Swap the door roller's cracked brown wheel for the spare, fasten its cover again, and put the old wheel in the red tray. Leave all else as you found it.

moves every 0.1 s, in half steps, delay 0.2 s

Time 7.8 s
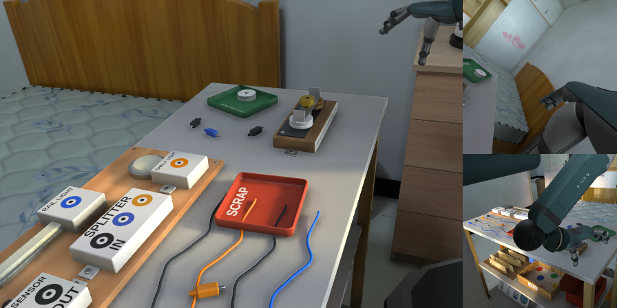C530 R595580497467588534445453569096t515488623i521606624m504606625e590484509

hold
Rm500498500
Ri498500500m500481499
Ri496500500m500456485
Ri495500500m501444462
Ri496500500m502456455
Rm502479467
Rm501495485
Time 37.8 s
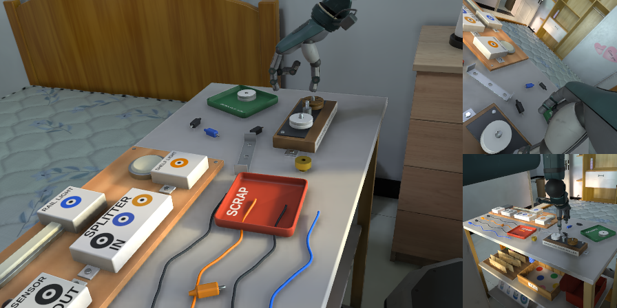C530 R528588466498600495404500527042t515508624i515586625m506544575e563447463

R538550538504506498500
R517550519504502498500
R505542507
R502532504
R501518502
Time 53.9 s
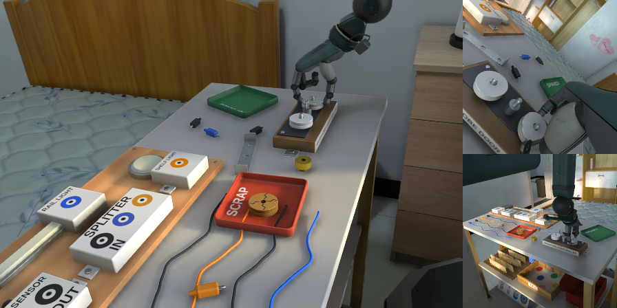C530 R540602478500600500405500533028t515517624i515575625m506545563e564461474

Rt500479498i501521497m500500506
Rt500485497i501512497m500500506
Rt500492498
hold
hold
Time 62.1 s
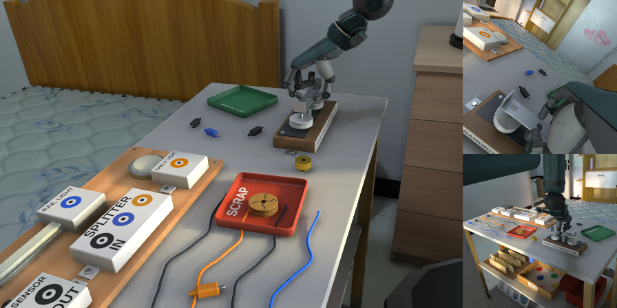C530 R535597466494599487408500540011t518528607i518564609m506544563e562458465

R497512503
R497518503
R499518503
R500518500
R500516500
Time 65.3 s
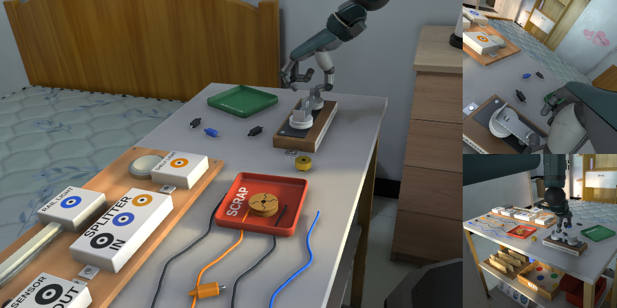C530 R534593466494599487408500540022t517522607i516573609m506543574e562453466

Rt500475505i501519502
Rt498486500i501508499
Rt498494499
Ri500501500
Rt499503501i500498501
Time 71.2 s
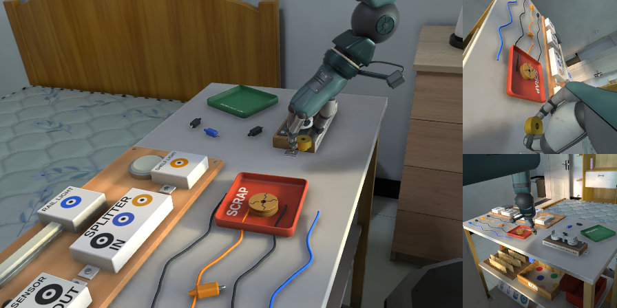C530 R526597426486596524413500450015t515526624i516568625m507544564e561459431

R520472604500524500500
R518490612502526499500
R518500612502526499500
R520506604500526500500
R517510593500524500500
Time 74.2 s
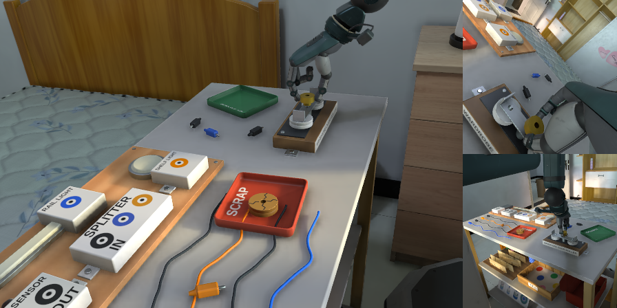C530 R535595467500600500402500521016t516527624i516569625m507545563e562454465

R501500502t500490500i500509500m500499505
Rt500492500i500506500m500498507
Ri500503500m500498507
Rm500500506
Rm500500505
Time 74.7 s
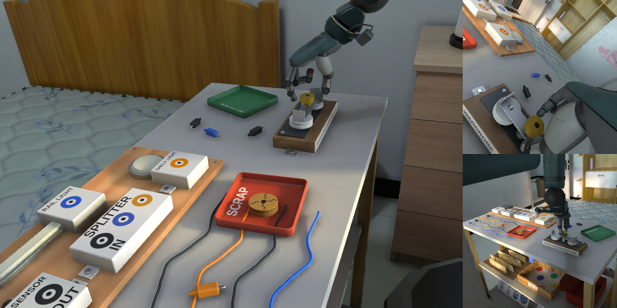C530 R535595467500600500402500522029t515517624i515578625m507544568e562454465

hold
hold
R479500487500496500500
R458498477500492500500
R451498481
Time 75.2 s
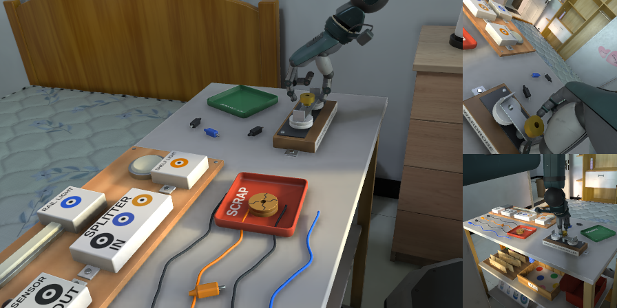C530 R535595467500600500402500522029t515516624i515577625m506543574e562454465

R458500498t500501500
R466500517500502500500t499504500
R474500526500506500500t497506500
R486500534501508502500t492508499
R499500535501506502500t490509499
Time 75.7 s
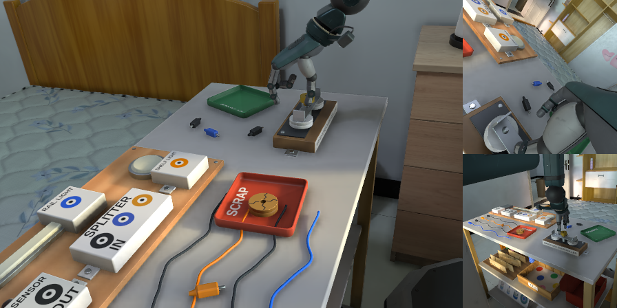C530 R525595466501600500402501519034t523512625i515577625m506543574e562454462

R513500531501506502500
R527502523500504500500t479505500
R538504503t482495501
R536504483502496499500t487492501
R524502470502494499500t492491501
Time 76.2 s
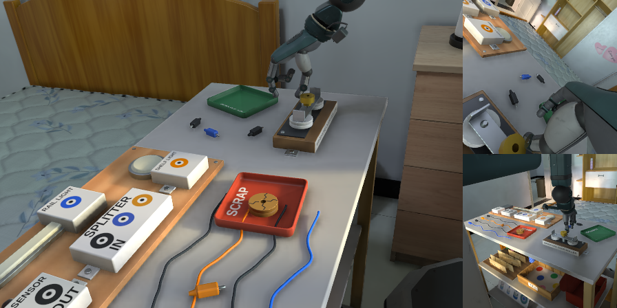C530 R527594474500600499404500526019t515527623i515577625m506543574e563454467

R513502469500492500500t497491500
R498502468500492500500t502492501
R485500469500492500500t506495501
R474500479t509499501
R466500492t512504501
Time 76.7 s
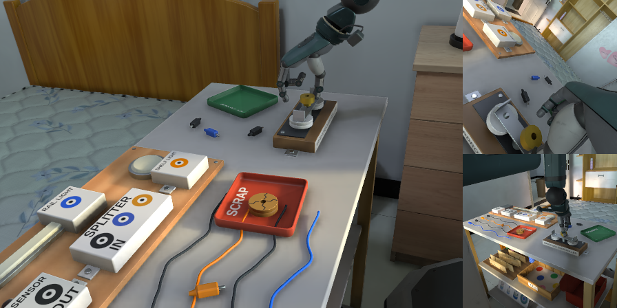C530 R531595467500600500402500521031t501514623i515577625m506543574e562454464

R465500510t512510501
R469500524501504502500t509516501
R481502532501506502500t502520500
R495502535501508502500t496520499
R511502532501506502500t491517499
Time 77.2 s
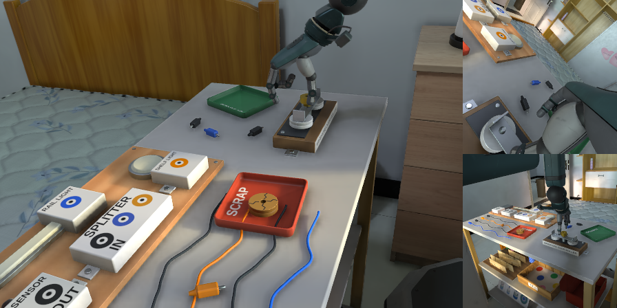C530 R525595467501600500402501521040t528505624i515577625m506543574e562454463

R525504524500504500500t481509500
R536504504t486498501
R535504485502498499500t486492501
R526504474502494499500t492488502
R517504467500492500500t497484502
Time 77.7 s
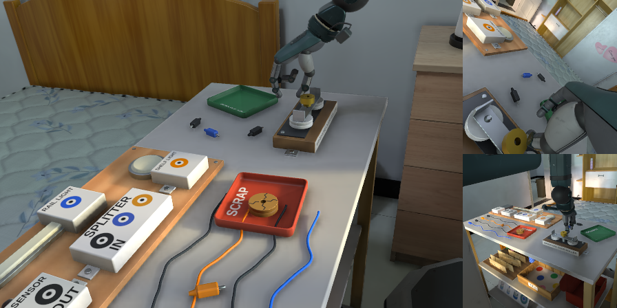C530 R528595473500600499403500526014t517532622i515577625m506543574e563454468

R502502464500492500500t503483503
R486502467500492500500t508488502
R472502479t512496502
R465502493t514502501
R468502511499502503500t512508501
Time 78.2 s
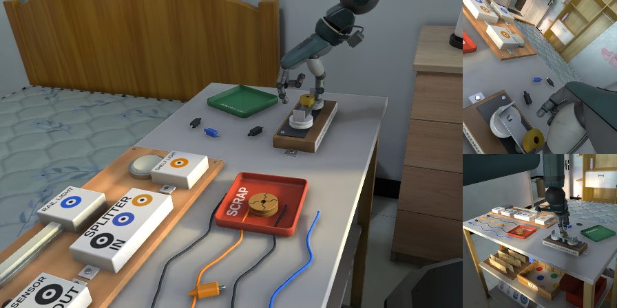C530 R530595466501600500402501519036t503509623i515577625m506543574e562454463

R473502524501504502500t507512500
R485502532501506502500t500515500
R495502535501508502500t496516500
R511504532501506502500t489515500
R527504523500504500500t486505500
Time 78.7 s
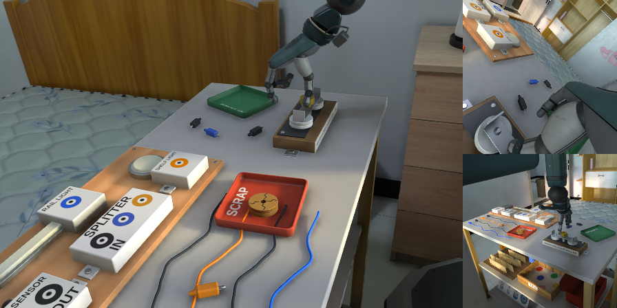C530 R524595469500600500402500522033t532513624i515577625m506543574e562455464

R538504503t485497501
R536504487t486491501
R530504472502494499500t490486502
R521504467500492500500t497481503
R512504476t503483502
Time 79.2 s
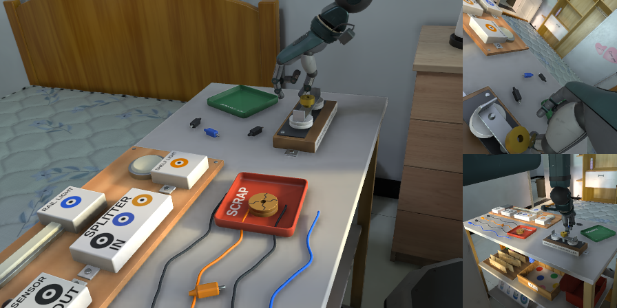C530 R529595472500600500403500525014t508532621i515577625m506543574e563454467

R502502488t508489501
R499502498500500500500t509495501
R499500503t509498501
R498500501t507502501
R491500489500498500500t503506500
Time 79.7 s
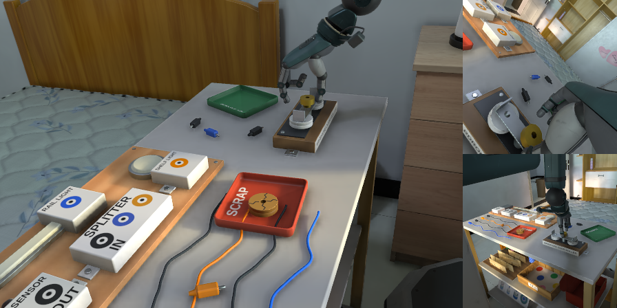C530 R531596467500600500402500522036t511510624i515577625m506543574e562455465

R483500479500494500500
R473500483t500507500
R467500494t500508499
R468500511t499510499
R473500524500504500500t496512499
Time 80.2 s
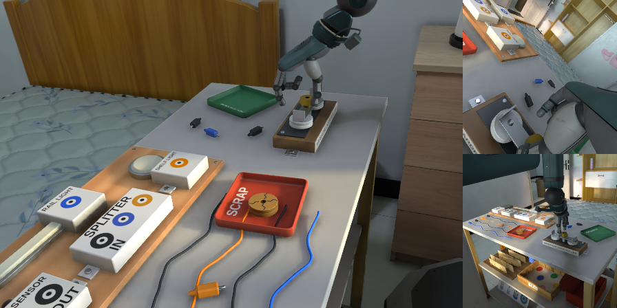C530 R528596465500600500402500519036t517510625i515577625m506543574e562455462

R485500532500506500500t492511499
R499500535501506502500t489507500
R519502529500506500500t487500500
R531502517500504500500t491495500
R536502502t493491501
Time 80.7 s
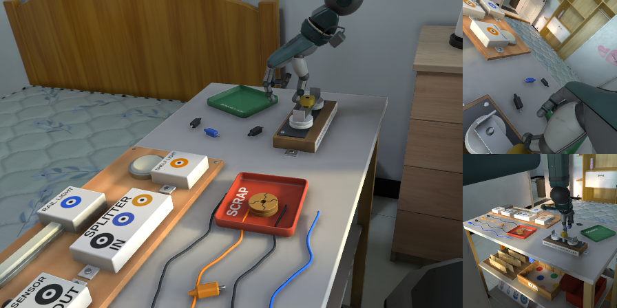C530 R524596471500600500403500524019t517527623i515577625m506543574e562455465

R533502491t497489501
R526502478500496500500t501489501
R519502468499494498500t504486502
R510502468499494498500t507484502
R500500474502492499500t512490502i500498500
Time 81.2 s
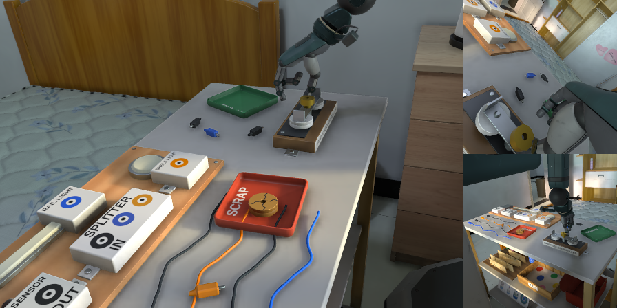C530 R530596470500600500403500523022t503524622i515577625m506543574e562455467

R500500485509486501500t516496502
R504500494516478502500t513503501
R509500501520474500500t510505500
R511500500520474502500t505506500
R510500498520474502500t498506500
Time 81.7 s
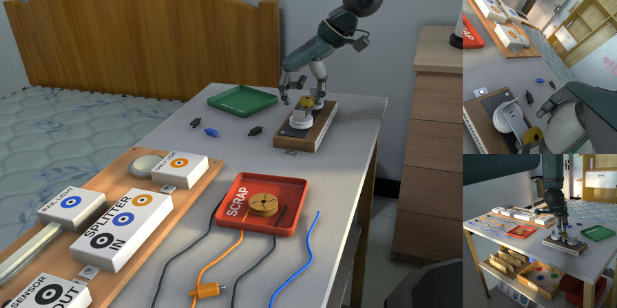C530 R531596466499600507401499510033t517511625i515575625m506543574e562455463

R512502497522472502500t495504500
R510502498522472502500t495503500
R511502500522472502500
R510500498522474502500
R512502497520476500500
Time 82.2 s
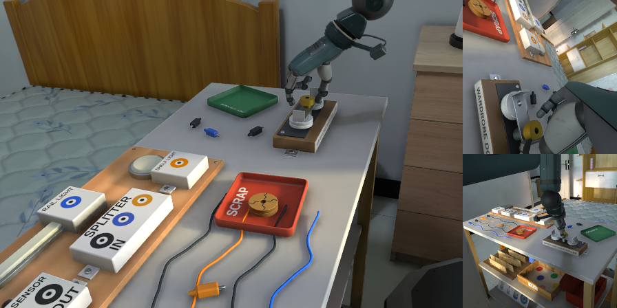C530 R534596466494596526401498485027t516518625i515575625m506543574e561456461

R508502499513484499500
hold
hold
Rt500505500i500495500
hold
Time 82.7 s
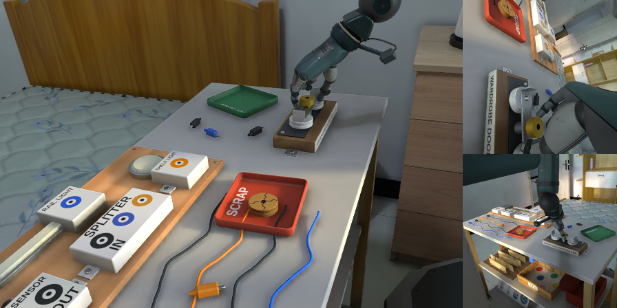C530 R535596466490593536404500471026t515518625i515575625m506543574e561458460

Rt500505500
Rt500505500i500495500
Rt500505500
Rt500505500i500495500
Rt500505500i500501500
Rt501508498i501491498
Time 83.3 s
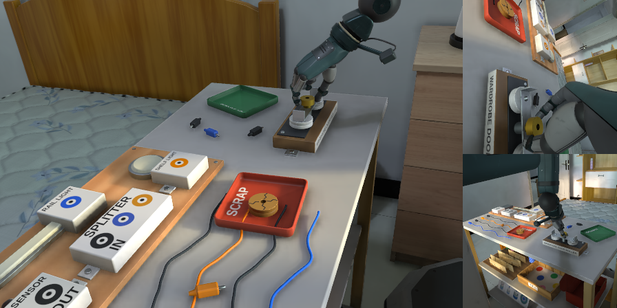C530 R535596466490593536404500471016t515525625i515570626m507543574e561458460

Rt502524492i503476492m500500497
Rt504536483i506462483
R500498500498502501500t505539481i507460480m500500497
R498498501491512499500t505540481i507460480m500500497
R497498503481522497500m500500497
R498496505476530495500m500500497
R498498505476532495500t507540480m500500497
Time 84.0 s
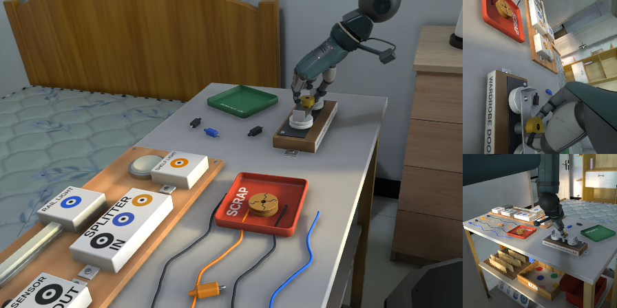C530 R535596466490593535404500473012t515529624i515567625m507543571e561458461

R499498507475532497500
R499498507476532499500t510541480i506462481m500500497
R501498508476534499500
R501498508477534501500
R502498510477534503500t514541480m500501498
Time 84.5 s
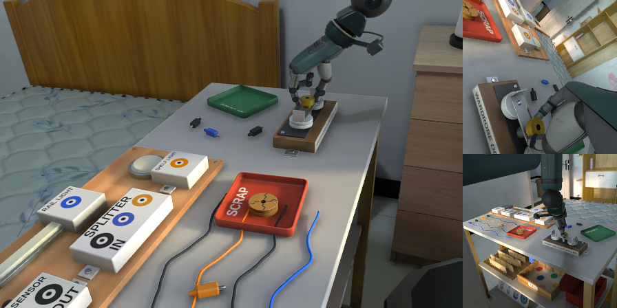C530 R535596466500599514400499501012t509528624i517566625m507544566e562456463

R502498510477534503500
R503498512478534505500t517541480
R505498511479534507500
R505498511480534508500
R506500510480534508500t519541480
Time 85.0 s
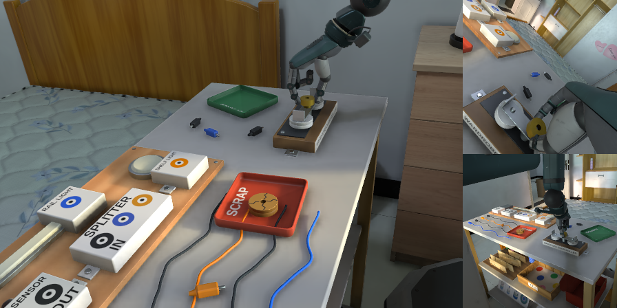C530 R535596466498600494405500530012t506529623i517566625m507545563e562456465

R506500510479532511500
R507500512479532511500t522541480
R509500511479532513500
R509500511480530515500
R508502510487522510500t524540480
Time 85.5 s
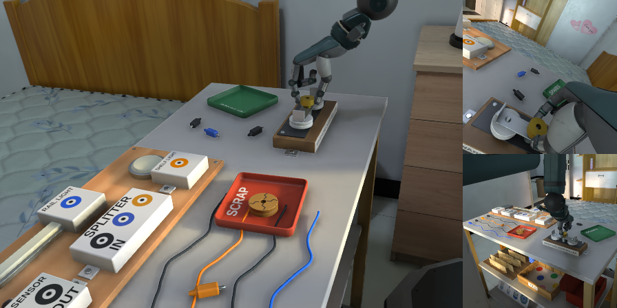C530 R535596466486597478416500555011t505530623i517566625m507545563e562458467

R507500512
hold
hold
R501500502500500500500
hold
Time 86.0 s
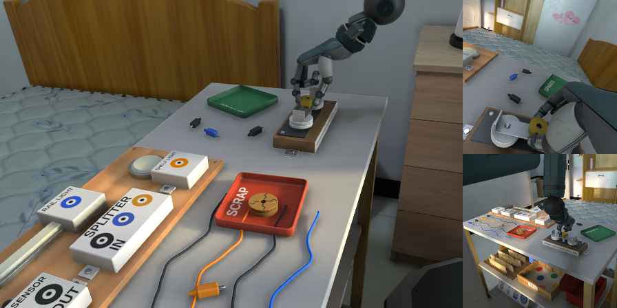C530 R535596466476593472424500565011t510530624i518567625m507545563e562461467

hold
Rt496531484i507463481
Rt492505500m500501499
R522496495t491500503
Rt493502501i507469482
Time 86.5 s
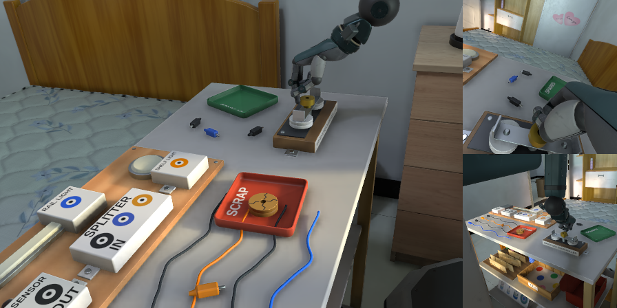C530 R532596467475593472424500565000t528564608i517555622m507545563e562461467

Ri506468481
Rt494500501i506470482m500500501
Rt493486507i503484491m500498503
R519498499t493465514i499508500m500497506
Rt492453515i498522501m500500507
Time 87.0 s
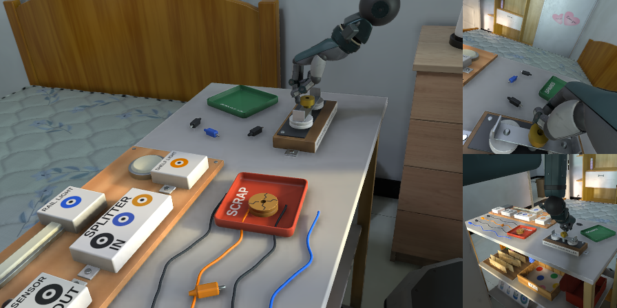C530 R532596466475593471424500565000t527565610i516557624m507545562e562461467

R517498499t492460511i498523500m500500506
Rt487457507i498519501
Rt485464502i500506500m499500505
Rt494487499i501499500
Rt499502499i501497500
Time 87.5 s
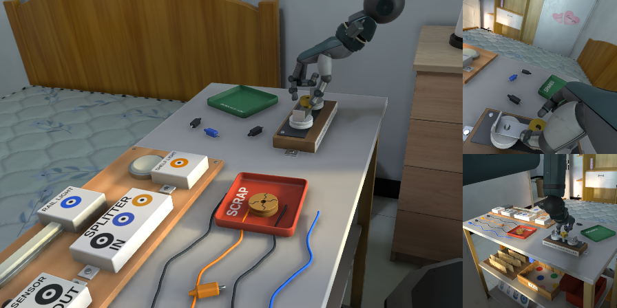C530 R535596466476593471424501565026t520521625i514580624m507544571e562460467

Rt502509500m500500501
Rt502508500i500499501
Ri500499501
hold
Rt500502500i501498500
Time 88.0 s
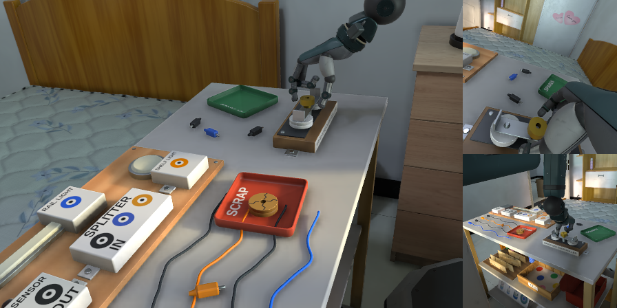C530 R535596466476593472424501565033t515513625i515579625m506544574e562461467

R500500500
Ri500499500
R501496502
R503480507500502500500
R506464508502500499500t500493500i500507500
R506456504509490496500
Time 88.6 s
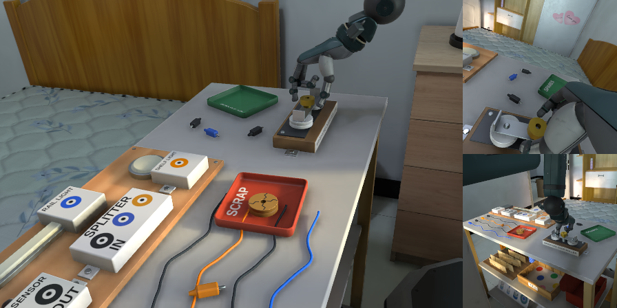C530 R535595466476593472424500565029t516516625i515577625m506544574e562460467

R504456498515480494500
R505456496520474490500
R510458494521472489500
R517460493521470489500
R521462493521470489500
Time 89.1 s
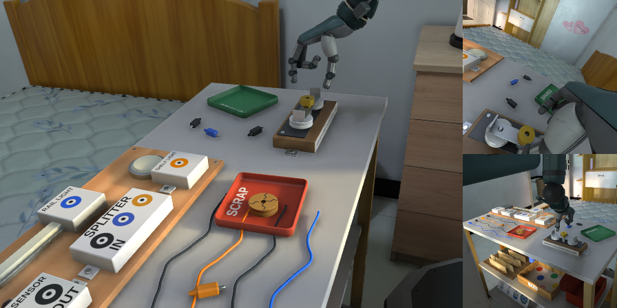C530 R537585467485597480416498554039t515510625i515584625m506544574e564449467

R525464492521470489500
R526468489520470490500
R524474490518474490500
R518478492514478492500
R511488495
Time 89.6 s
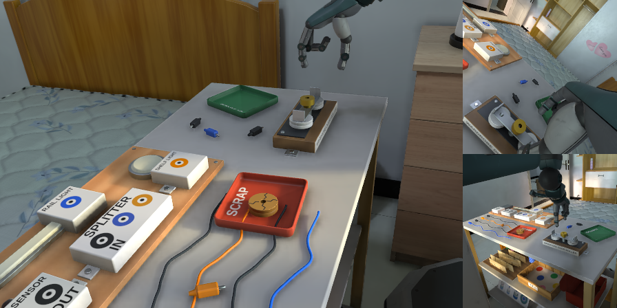C530 R542576466496600494405498532039t515510625i515584625m506544574e567437465

R504496498
hold
hold
hold
hold
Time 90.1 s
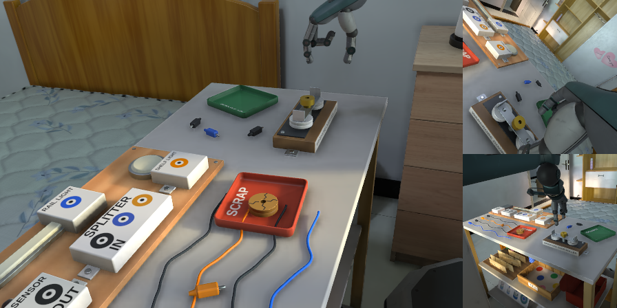C530 R545573465500600500403500523039t515510625i515584625m506544574e568433464

hold
hold
hold
hold
hold
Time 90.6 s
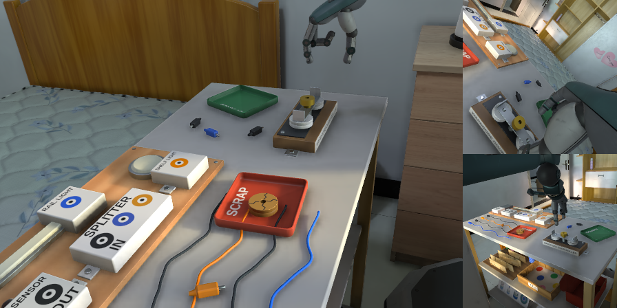C530 R545573465500600500403500523039t515510625i515584625m506544574e568433464

done
